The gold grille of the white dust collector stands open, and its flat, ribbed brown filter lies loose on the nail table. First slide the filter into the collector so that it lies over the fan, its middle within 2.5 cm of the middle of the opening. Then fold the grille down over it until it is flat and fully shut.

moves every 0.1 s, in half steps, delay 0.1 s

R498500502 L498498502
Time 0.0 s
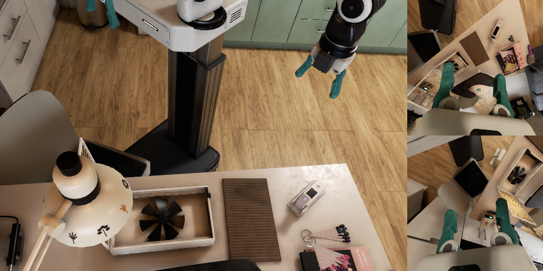C555 R449620415500600500573500432072e443529483 L570622372500600500573500432072e521531419

R498502502 L498502502
R498512502e500512500 L498510502e500512500
R500524502e500526502 L500522502e500528500
R500536502e500538502 L500534502e500538500
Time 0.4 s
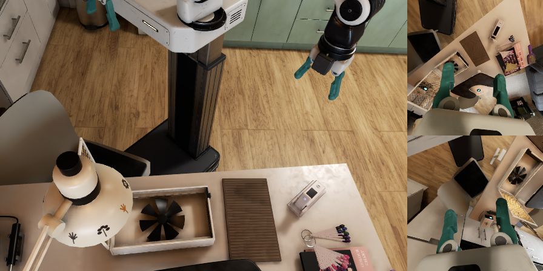C555 R448622415500600500573500432072e443530483 L570624372500600500573500432072e521532419

R498544502e500542498 L498546502e502542498
R498552502e501544494 L498552502e505544497
R500550502e501544496 L498548502e503544496
R500542502e500542500 L498542502e500542498
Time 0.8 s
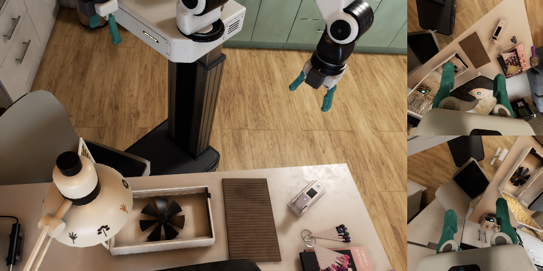C555 R448631415500600500573500432072e443539482 L570633372500600500573500432072e522541419

R498540502e500542500 L498540502e500542500
R498540502e500542500 L500538502e500542500
R498540502e500542500 L500540502e500542500
R498540502e500542500 L498540502e500542500
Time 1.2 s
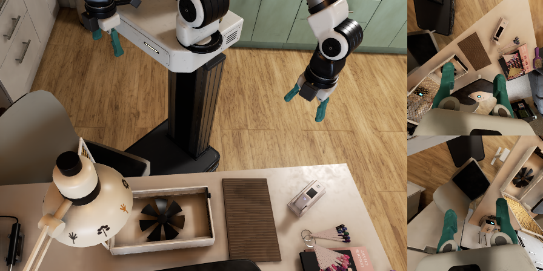C555 R448641415500600500573500432072e443548482 L570644372500600500573500432072e522550418

R500540502e500542500 L498538502e500542500
R500540502e500542500 L500538502e500542500
R498540502e500542500 L500538502e500542500
R498542502e500542500 L498542502e500542500
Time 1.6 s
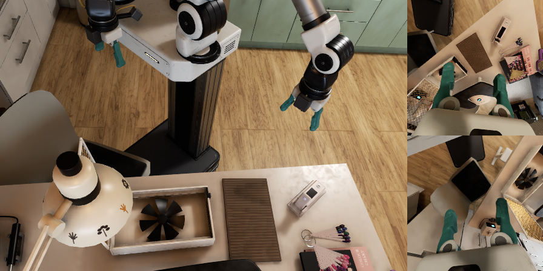C555 R449649415500600500573500432072e443557482 L570652372500600500573500432072e522559418

R500540502e500542500 L498538502e500542500
R500538502e500542502 L498536502e500542500
R498532502e499542504 L500532502e497542504
R498520502e501534506 L500522502e497534504
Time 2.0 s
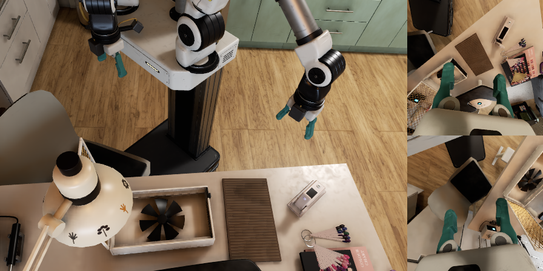C555 R449659415500600500573500432072e443566482 L570662372500600500573501432072e521568419

R498508502
L498500502
hold
hold
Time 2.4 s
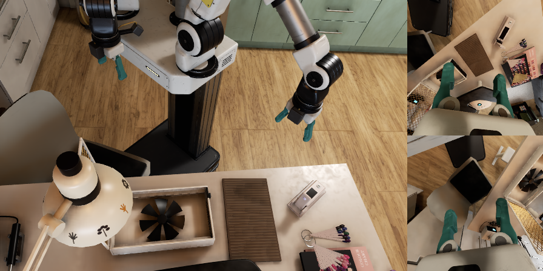C555 R448661415500600500573500432072e443571483 L570664372500600500573500432072e521572419

hold
L496512499496504497468
L495526495491508494500
L490546488483514493500
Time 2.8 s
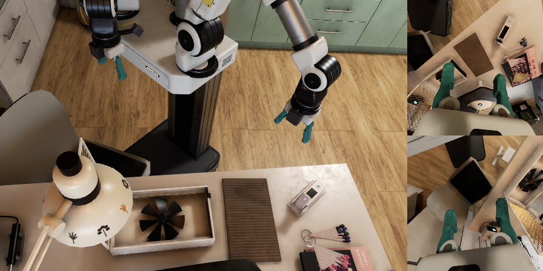C555 R448661415500600500573500432072e443570483 L570666372501600498572498431071e521572419

L486562484477518490500
L485572481474522488500
L485574479474522488500
L485574479474522488500
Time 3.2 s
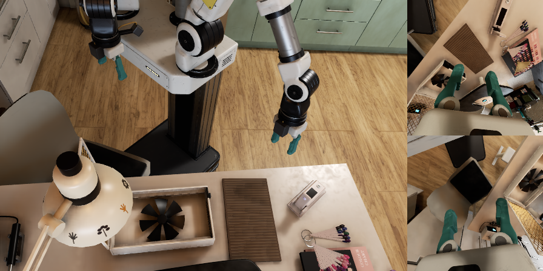C555 R448661415500600500573500432072e443570483 L568678368506599484563484424040e523573417

R500500502 L485574481472522487500
L484576485474522488500
L484574487474522486500
L485570481472522485500e633584555
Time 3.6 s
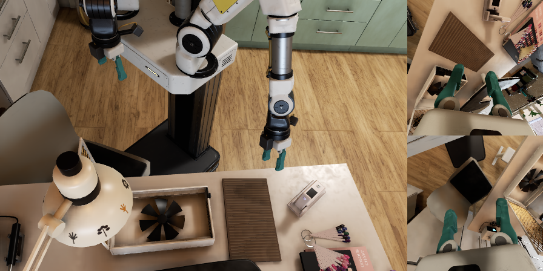C555 R448661415500600500573500432072e443570483 L564697363510592463545463419040e538579416

L487566478470522487500e608592535
L482570475469524489500e591600516
L479572477472524487500e578606508
L479572478472522487500e564608504
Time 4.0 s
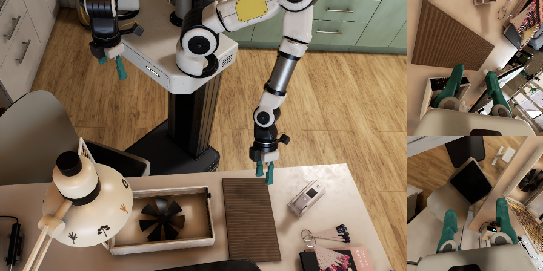C555 R449661415500600500573500432072e443571483 L561712359510582443527443423040e562598423

L481572481472522487500e549608498
L481572481472522487500e534608487
L482568483473520490500e522596479
L483552489481516493500e510570477
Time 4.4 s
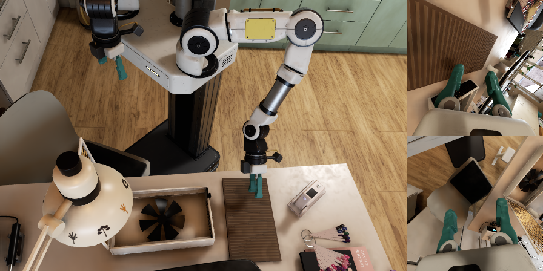C555 R449661415500600500573500432072e443571483 L557728354506568427510427433040e573620422

L487534494487512494500e502544476
L494516497e499518482
hold
L498500502
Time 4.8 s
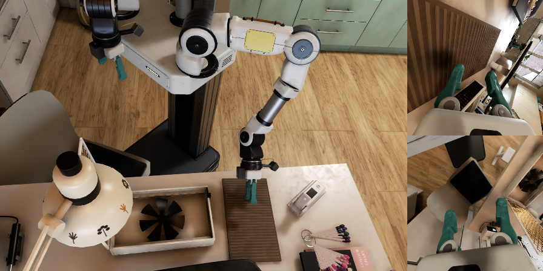C555 R449661415500600500573500432072e443571483 L556734352503561421503421439040e574631418

hold
hold
L500504500
L500510500e497506483
L500520502e493510469
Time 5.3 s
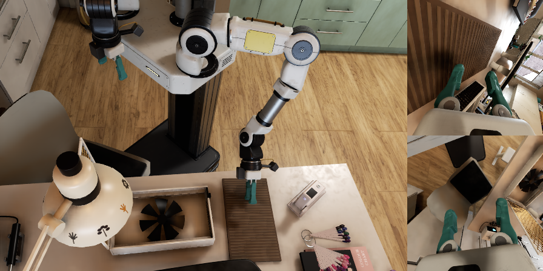C555 R449661415500600500573500432072e443570483 L556735352503562421503421439040e574631417

L501526506e491516466
L498520524e494510477
L497508546500500498500e496498487
L496504564e496496489
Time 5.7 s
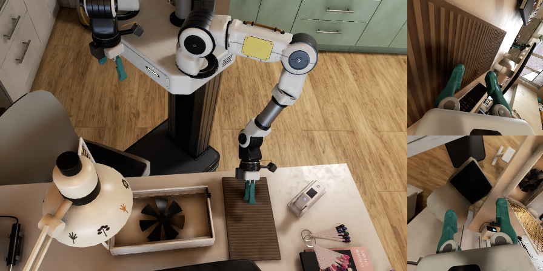C555 R449661415500600500573500432072e443571483 L556739354503561421503421439039e572633412

L497504568e493492481
L498504566e490498474
L496504562e490504474
L496504550e493506481
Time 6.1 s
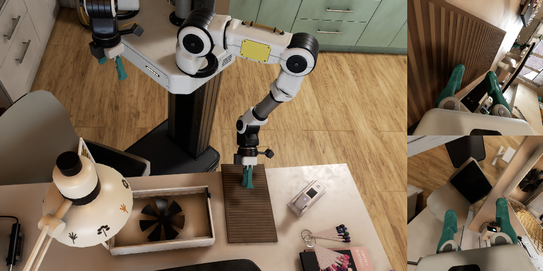C555 R449661415500600500573500432072e443570483 L555739369503561421502421439039e571631408

L497504534e496510489
L499504518e499506496
L499504506
hold
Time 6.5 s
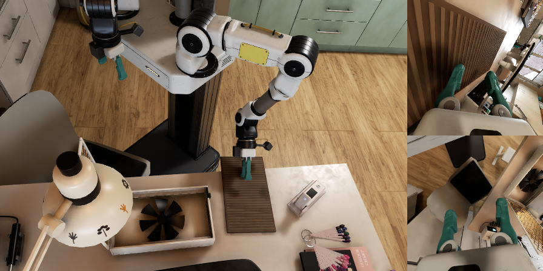C555 R449661415500600500573500432072e443571483 L555739376503561421502421439039e570632406

hold
L499488508496498499500
L499474520490494498500
L495474546480486497500e509524520
L488484575472482496500e511560518
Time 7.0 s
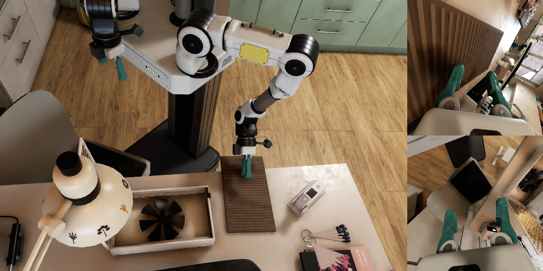C555 R449661415500600500573500432072e443571483 L555738377504560420503420440040e570631407

L486494591468480495500e505592517
L487502593466480495500e501606531
L489512581467480493500
L492522566467480493500
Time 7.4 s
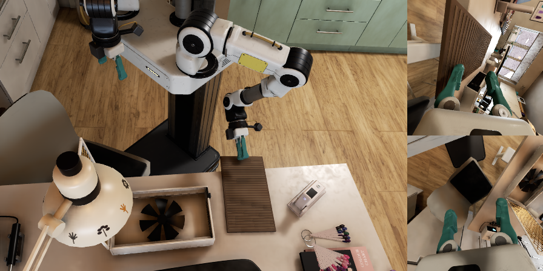C555 R449661415500600500573500432072e443571483 L553735393517543411507410457040e572647412

L494534540467480491500
L498542512469482489500
L506540487471486489500
L511530469477490492500
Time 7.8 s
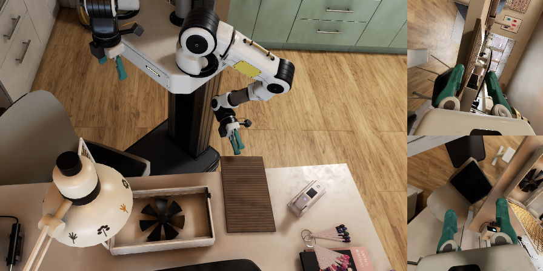C555 R449661415500600500573500432072e443570483 L552743404533516407505401485040e568668425

L513516457485494494500
L512502451490498496500
L510496461494500497500
L506498475
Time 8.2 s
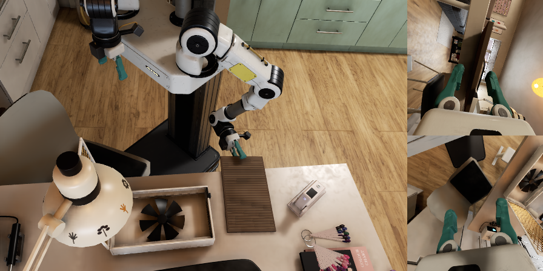C555 R449661415500600500573500432072e443570483 L555747395538501407500400499040e564674426

L502498488
L500498498500500500500
Le503500509
hold
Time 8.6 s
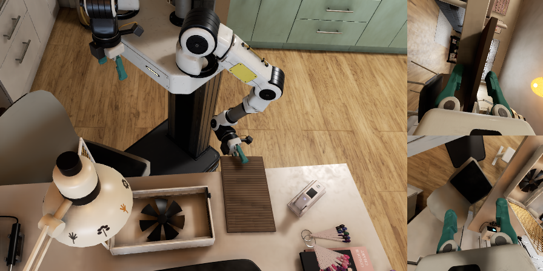C555 R449661415500600500573500432072e443570483 L556747391537500407500400500040e564674424

hold
hold
hold
L496498499
L496498501
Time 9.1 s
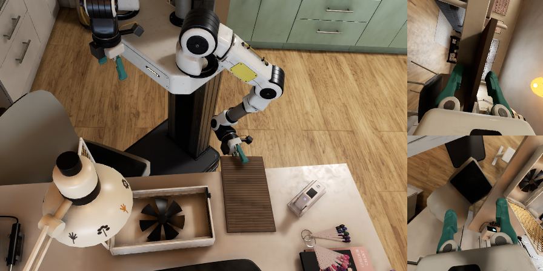C555 R449661415500600500573500432072e443571483 L556747392537500407500400500040e565674425

hold
hold
L498498500
hold
L498498500500500500460
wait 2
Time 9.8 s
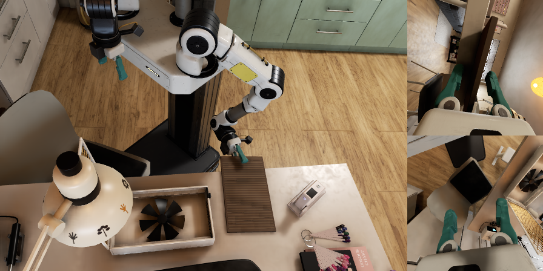C555 R449661415500600500573500432072e443571483 L556747391537500407500400500040e565674425

hold
hold
hold
hold
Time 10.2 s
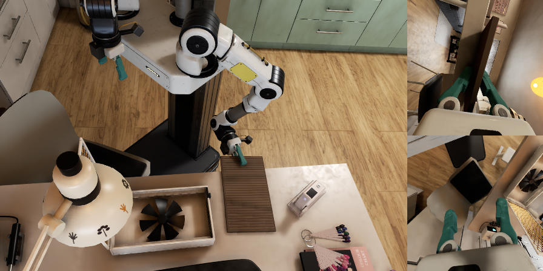C555 R449661415500600500573500432072e443571483 L556747391537500407500400500007e565674425

hold
L498488502
L498470502
L498444500500502500500
L498416498498504498500
